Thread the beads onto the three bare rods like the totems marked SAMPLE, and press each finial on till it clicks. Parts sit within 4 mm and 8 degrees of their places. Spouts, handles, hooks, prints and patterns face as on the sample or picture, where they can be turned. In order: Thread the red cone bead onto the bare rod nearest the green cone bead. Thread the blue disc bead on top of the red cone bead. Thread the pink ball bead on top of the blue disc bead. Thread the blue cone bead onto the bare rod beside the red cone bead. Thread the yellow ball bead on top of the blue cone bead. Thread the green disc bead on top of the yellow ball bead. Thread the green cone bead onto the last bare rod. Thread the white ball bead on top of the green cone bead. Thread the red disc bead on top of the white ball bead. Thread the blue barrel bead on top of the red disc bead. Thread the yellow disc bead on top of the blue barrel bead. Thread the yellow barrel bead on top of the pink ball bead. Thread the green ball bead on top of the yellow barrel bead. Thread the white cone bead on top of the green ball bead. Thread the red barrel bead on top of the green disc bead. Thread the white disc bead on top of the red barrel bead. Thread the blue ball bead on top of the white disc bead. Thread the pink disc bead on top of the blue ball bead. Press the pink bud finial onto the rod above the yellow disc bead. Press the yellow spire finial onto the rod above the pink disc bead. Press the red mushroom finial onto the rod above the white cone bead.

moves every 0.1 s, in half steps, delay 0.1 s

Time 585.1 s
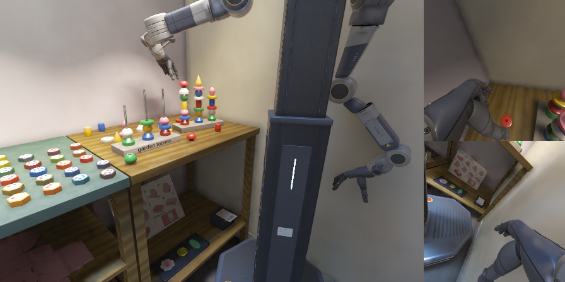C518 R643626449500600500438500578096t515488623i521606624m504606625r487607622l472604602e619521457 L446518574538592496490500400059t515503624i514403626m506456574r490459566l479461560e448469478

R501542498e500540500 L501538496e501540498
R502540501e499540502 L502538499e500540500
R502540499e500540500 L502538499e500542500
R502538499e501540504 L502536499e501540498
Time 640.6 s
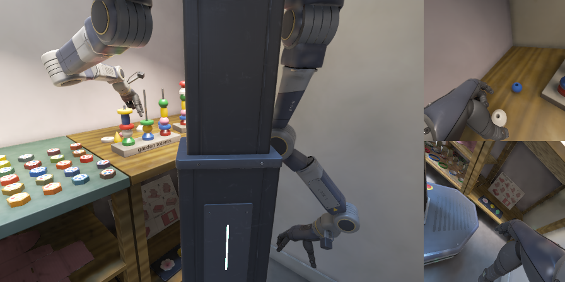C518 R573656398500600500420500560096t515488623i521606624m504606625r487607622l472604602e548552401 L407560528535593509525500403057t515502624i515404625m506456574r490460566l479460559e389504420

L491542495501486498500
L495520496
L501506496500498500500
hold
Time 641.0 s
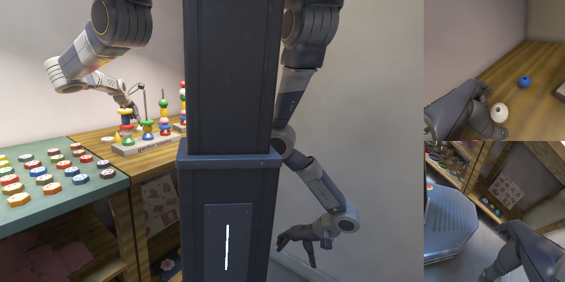C518 R573656398500600500420500560096t515488623i521606624m504606625r487607622l472604602e548552401 L405571528535593513536500407057t515502624i515404625m506456574r490460566l479460559e390508419

hold
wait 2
L502496499
L502496501
hold
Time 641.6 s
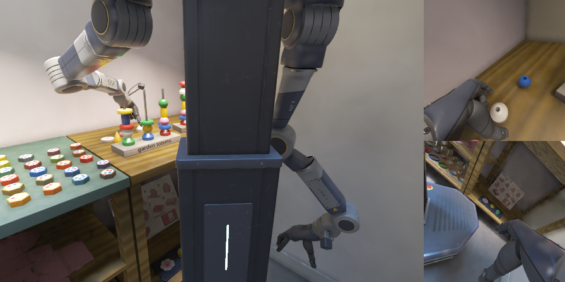C518 R573656398500600500420500560096t515488623i521606624m504606625r487607622l472604602e548552401 L405570528535593514537500407057t515502624i515404625m506456574r490460566l479460559e390508419

hold
hold
L501520498t500489500i500509500
L499540498t500486500i500512500
L501540498t500486500i500512500
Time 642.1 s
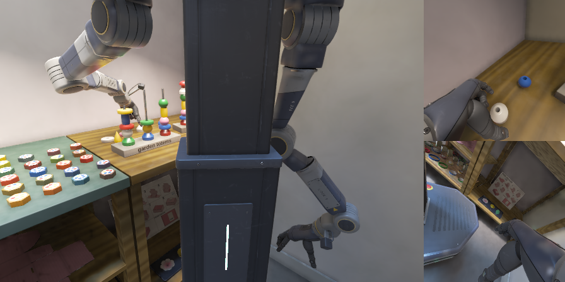C518 R573656398500600500420500560096t515488623i521606624m504606625r487607622l472604602e548552401 L405572528535593514537500407054t515500624i515406625m506456574r490460566l479460559e391509420

L501528498t500487500i500512500
L501514498t500489500i500512500
Lt501500500i500501500
L501498498t501496500i501505500m500500499r500500499l500500499
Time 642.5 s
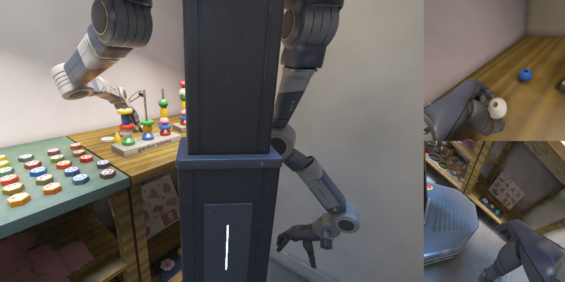C518 R573656398500600500420500560096t515488623i521606624m504606625r487607622l472604602e548552401 L405579528535593514537500407030t515484624i515422625m506456574r490460566l479460559e393513420

Lt501489498i502511498m500500497r500500497l500500497
Lt501484498i502516498
Lm500500497r500500497
L502496499t501482497i501517497m500500497r500500497l501499498
L501482496i501518497m500500497l501499498
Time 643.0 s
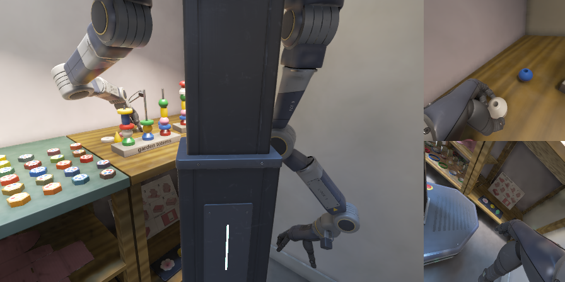C518 R573656398500600500420500560096t515488623i521606624m504606625r487607622l472604602e548552401 L405579528535593514537500407028t515483624i516423625m506456571r490460563l478460557e393513420

L501462496m500500497r500500497l501499498e485480495
L502436492m500500497r500499497l500500498e476466490
L506418487e471460485
L515408479500502500500m500500497r500499498l500500498e470458481
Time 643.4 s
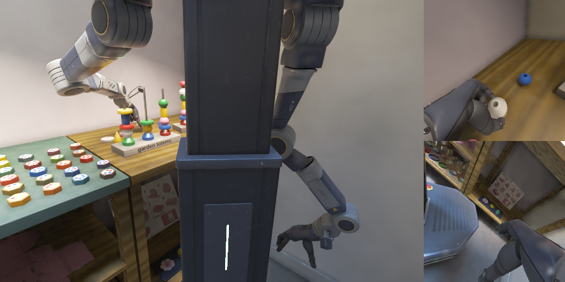C518 R573656399500600500420500560096t515488623i521606624m504606625r487607622l472604602e548552401 L405571528535593514537500407028t515482624i515423625m506456567r490460559l479459554e390509419

L525406474500504500500e472460477
L536410465500506500500e472460475
L546416458500506500500m500499498r500499499l500499499e475462473
L551420455500506500500e480464477
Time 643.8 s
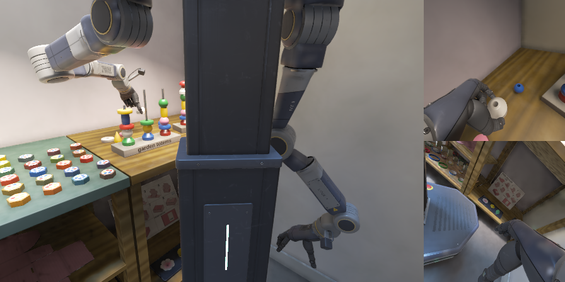C518 R573656398500600500420500560096t515488623i521606624m504606625r487607622l472604602e548552402 L410552522535593513534500406028t515482624i515423625m506456564r490459557l479459552e383499413

L554422454500506500500e483464480
L556424452499506498500r499499499e486464483
L558426453499506498500e489462488
L557428450500506500500
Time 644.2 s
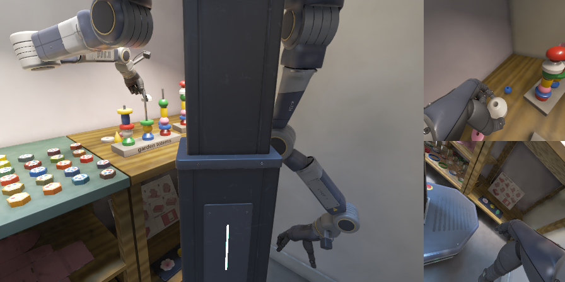C518 R573656398500600500420500560096t515488623i521606624m504606625r487607622l472604602e548552402 L421535512535593512531500405028t515482624i515423625m506455563r490458557l478458552e379491408

L559432449500506500500
L558438449500506500500
L556448448498506499500
L551464449e497476495
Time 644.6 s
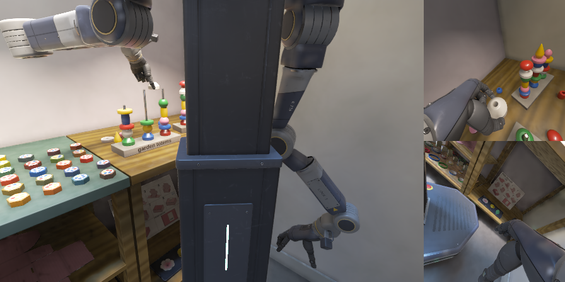C518 R573656398500600500420500560096t515488623i521606624m504606625r487607622l472604602e548552402 L433520501536593511527501404028t515482624i515423625m506455563r490458556l478458551e377484406

L547482449500504500500e498482493
L536496457e497492491
L525502466
L514502481
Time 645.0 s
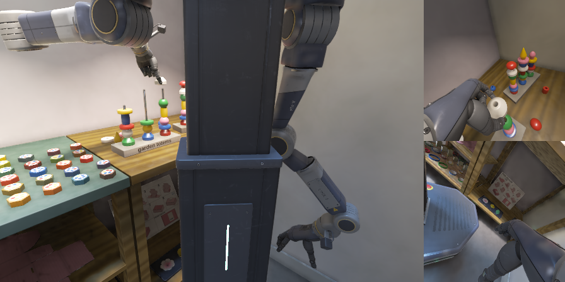C518 R573656398500600500420500560096t515488623i521606624m504606625r487607622l472604602e548552401 L443516491536593510525501403028t515482624i515423625m506455563r490458556l478458551e377480404

hold
hold
hold
L500510500
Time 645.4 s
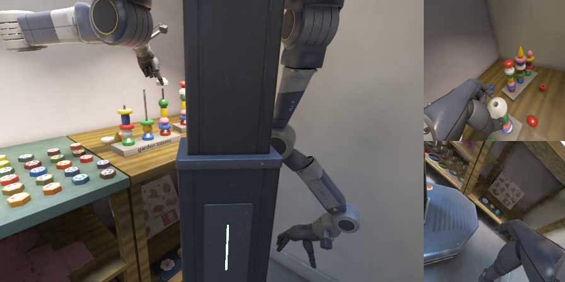C518 R573656399500600500420500560096t515488623i521606624m504606625r487607622l472604602e548552402 L445516489536593509524500403028t515482624i515423625m506455563r490458556l478458551e376481403

L500520500
L500524500
L501526498
L501536498
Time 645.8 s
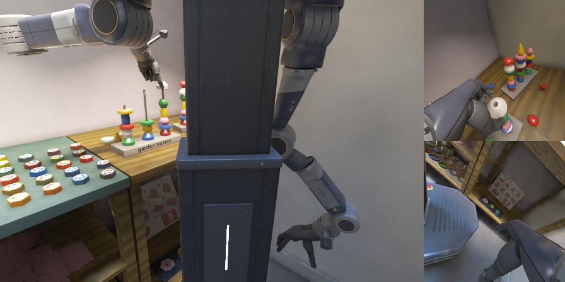C518 R573656398500600500420500560096t515488623i521606624m504606625r487607622l472604602e548552402 L444521489536593509524500403028t515482624i515423625m506455563r490458556l478458551e377483403

L501542498e500522494
L501540498e501518496
L501532498e501518496
L501516498e499512496
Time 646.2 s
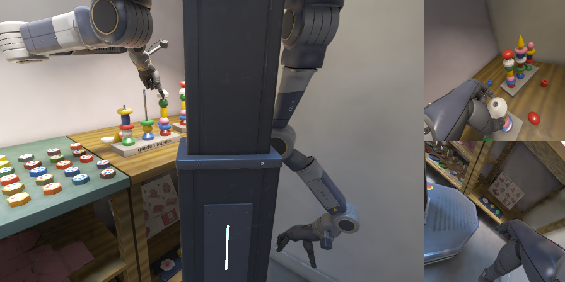C518 R573656398500600500420500560096t515488623i521606624m504606625r487607622l472604602e548552402 L444530489536593509524500403028t515482624i515423625m506455563r490458556l478458551e377488402

L501504498e500502500
hold
hold
Lt500486498i501513498
L501500498t500495500i500505500
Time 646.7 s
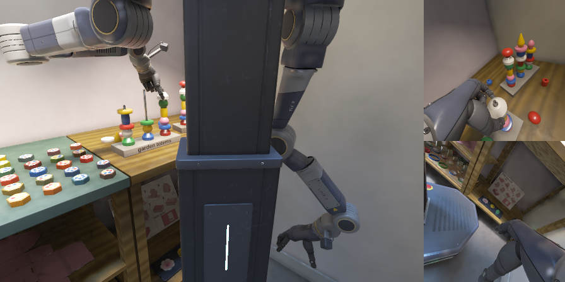C518 R573656398500600500420500560096t515488623i521606624m504606625r487607622l472604602e548552402 L444531489536593509524500403028t515483624i515423625m506455563r490458556l478458551e377489402

Lt500501500i500499500
L501498496t500502500i500498500
L503484497t500503500i500497500
L504466499500498500500t500504500i500496500
L512456508500496500500t500509500i500492500m500501505r500500503l500501501
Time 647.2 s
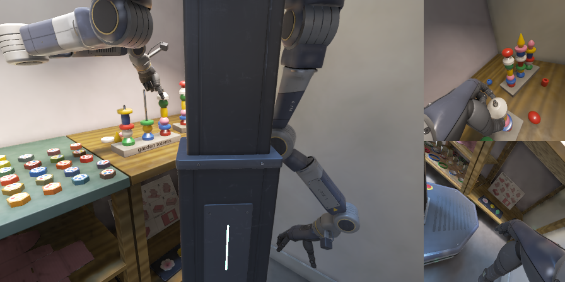C518 R573656398500600500420500560096t515488623i521606624m504606625r487607622l472604602e548552402 L444530489536593509524500403032t515485624i515421626m506455563r490458556l478458551e377489402

L524456518502492501500t500507500m500501506r500501504l501503503
L543464532500486500500m500500506r500500505l501502505e522472572
L557476547500484500500m500500506r500500504l501501503e533472590
L565492553500482500500m500500506r500500504l500500502e544482595
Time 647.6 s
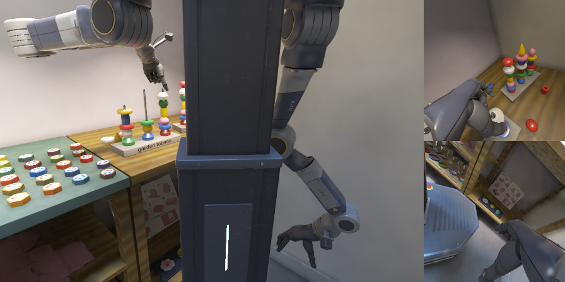C518 R573656398500600500420500560096t515488623i521606624m504606625r487607622l472604602e548552402 L449521493535593512531500405043t515493625i514413626m506456568r490458560l478461554e379483411

L568506552500478500500r500500502l500500502e558496597
L569520548502476501500r500500502e562502590
L568532546502476501500r500500502
L568546544500474500500l501500502
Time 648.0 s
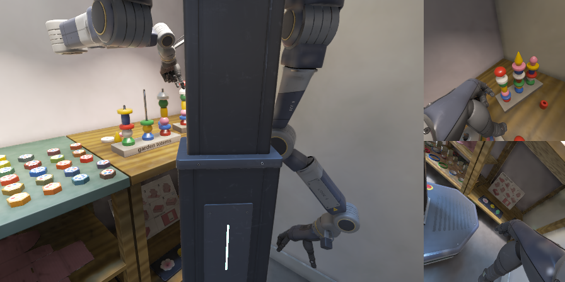C518 R573656398500600500420500560096t515488623i521606624m504606625r487607622l472604602e548552402 L464523505533593517545500411044t515493625i514413626m506456574r490458563l478461557e391481432

L569558540500472500500r500501501
L566566537502472501500r500501501e588530560
L565570534502472501500l500500501e593532551
L564572530500472500500e596538542
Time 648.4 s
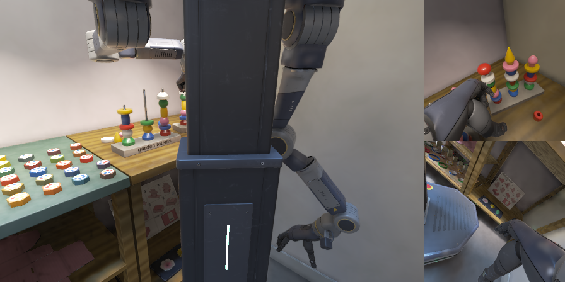C518 R573656399500600500420500560096t515488623i521606624m504606625r487607622l472604602e548552402 L478535515529593523562500422044t515493625i515413626m506456574r490459565l479461559e410487447

L564574530500472500500e604534536
L562574529502474499500
L563572528502476499500
L561570525500478500500
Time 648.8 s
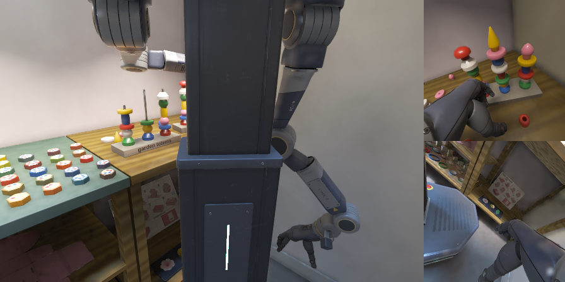C518 R573656398500600500420500560096t515488623i521606624m504606625r487607622l472604602e548552401 L492551522524593529577500436044t515493625i515413626m506456574r490459566l478461560e432495455

L558562522500482500500
L543546515500488500500
L529528509500494500500
L511512504
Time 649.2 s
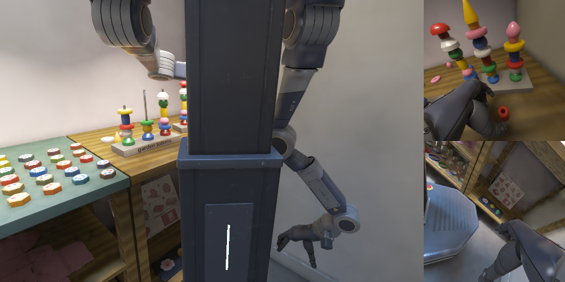C518 R573656398500600500420500560096t515488623i521606624m504606625r487607622l472604602e548552401 L505565528519593531585500447044t515493625i515413626m506456574r490459566l478461560e454501455

L502502499502500499500
hold
L496498499
hold
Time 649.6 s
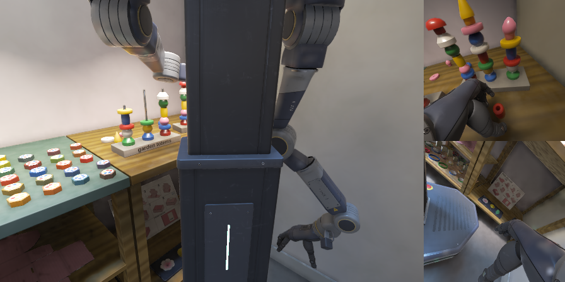C518 R573656398500600500420500560096t515488623i521606624m504606625r487607622l472604602e548552401 L507567528519593532586500448044t515493625i515413626m506456574r490459566l478461560e457502454

hold
hold
L497500497
hold
hold
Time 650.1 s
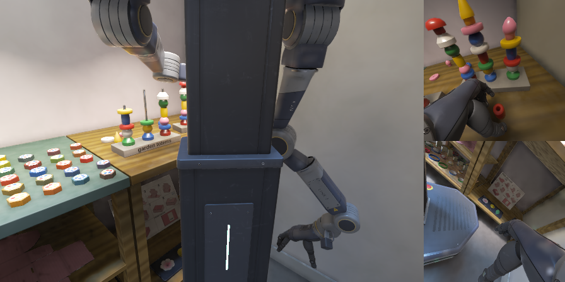C518 R573656398500600500420500560096t515488623i521606624m504606625r487607622l472604602e548552401 L506567528519593532586500448044t515493625i515413626m506456574r490459566l478461560e457502454

hold
L496516499t500493500i501507500e506500500
L496534501498498499500t500489500i501510500
L498534501t500489500i501511500
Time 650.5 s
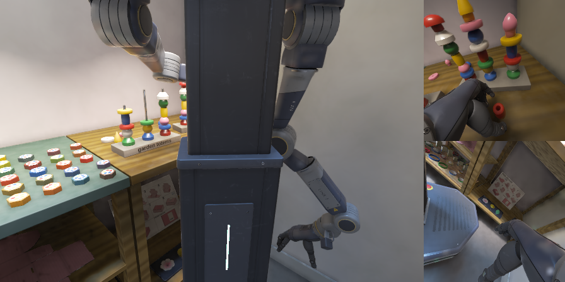C518 R573656398500600500420500560096t515488623i521606624m504606625r487607622l472604602e548552401 L506570528519593532586500448039t515490625i515416626m506456574r490459566l478461560e457502454

L498526499t500490500i500512500
L498516499t500491500i500512500
L499510498t500491500i500512500
Lt500490500i500506500
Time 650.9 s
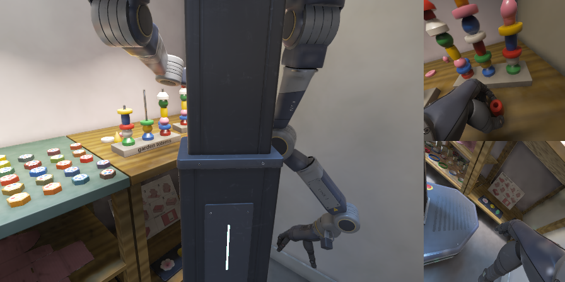C518 R573656398500600500420500560096t515488623i521606624m504606625r487607622l472604602e548552401 L506575529519593532586500449019t515477625i515431626m506456574r490459566l478461560e460505453

Lt500500499i500503499
Lt500495498i501509497m500500499r500500499l501500499
Lt501490497i502514496m500500497r500500497l501500497
Lt501486497i502514496
